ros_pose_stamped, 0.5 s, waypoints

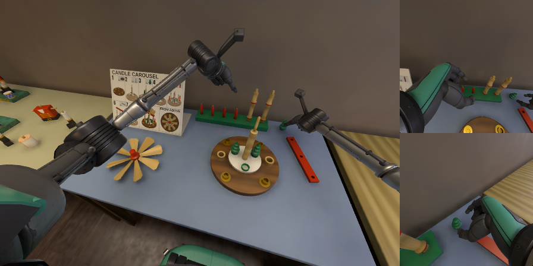R 710 -249 72, 50 30 -81, 53 -85 1, 29, tips 15 16 124, 15 78 126, 6 44 74, -10 40 66, -22 39 60. L 662 39 251, 22 -56 -80, -93 -37 1, 28, tips 15 -17 124, 15 -77 125, 6 -43 74, -10 -40 66, -22 -39 60. Base. Head 15 41. Camera 126 21 539, 66 19 -72, 25 -97 -3
right_pose: {position: {x: 0.7102, y: -0.2486, z: 0.0715}, orientation: {x: -0.916, y: -0.261, z: -0.294, w: 0.081}}
right_gripper: {position: 0.0293}
right_thumb: {thumb_x: 0.0154, thumb_y: 0.0163, thumb_z: 0.1239}
right_index: {index_x: 0.0147, index_y: 0.0776, index_z: 0.1256}
right_middle: {middle_x: 0.0064, middle_y: 0.0436, middle_z: 0.0738}
right_ring: {ring_x: -0.0099, ring_y: 0.0405, ring_z: 0.0657}
right_little: {little_x: -0.0215, little_y: 0.0393, little_z: 0.0596}
left_pose: {position: {x: 0.6623, y: 0.0391, z: 0.2511}, orientation: {x: 0.786, y: -0.532, z: 0.259, w: 0.180}}
left_gripper: {position: 0.0282}
left_thumb: {thumb_x: 0.0148, thumb_y: -0.0168, thumb_z: 0.1240}
left_index: {index_x: 0.0149, index_y: -0.0766, index_z: 0.1253}
left_middle: {middle_x: 0.0065, middle_y: -0.0433, middle_z: 0.0740}
left_ring: {ring_x: -0.0098, ring_y: -0.0403, ring_z: 0.0658}
left_little: {little_x: -0.0215, little_y: -0.0393, little_z: 0.0597}
base: {forward: 0.0000, left: 0.0000, turn_left: 0.000}
head: {pan: 0.255, tilt: 0.710}

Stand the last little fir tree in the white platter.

right_pose: {position: {x: 0.7277, y: -0.2393, z: 0.0452}, orientation: {x: -0.916, y: -0.261, z: -0.294, w: 0.080}}
right_gripper: {position: 0.0196}
right_thumb: {thumb_x: 0.0150, thumb_y: 0.0229, thumb_z: 0.1244}
right_index: {index_x: 0.0152, index_y: 0.0689, index_z: 0.1257}
right_middle: {middle_x: 0.0064, middle_y: 0.0437, middle_z: 0.0736}
right_ring: {ring_x: -0.0100, ring_y: 0.0404, ring_z: 0.0649}
right_little: {little_x: -0.0213, little_y: 0.0394, little_z: 0.0597}
left_pose: {position: {x: 0.6624, y: 0.0392, z: 0.2509}, orientation: {x: 0.786, y: -0.532, z: 0.259, w: 0.180}}
left_gripper: {position: 0.0284}
left_thumb: {thumb_x: 0.0147, thumb_y: -0.0169, thumb_z: 0.1240}
left_index: {index_x: 0.0146, index_y: -0.0775, index_z: 0.1258}
left_middle: {middle_x: 0.0065, middle_y: -0.0433, middle_z: 0.0741}
left_ring: {ring_x: -0.0098, ring_y: -0.0403, ring_z: 0.0655}
left_little: {little_x: -0.0213, little_y: -0.0393, little_z: 0.0597}
base: {forward: 0.0000, left: -0.0002, turn_left: 0.000}
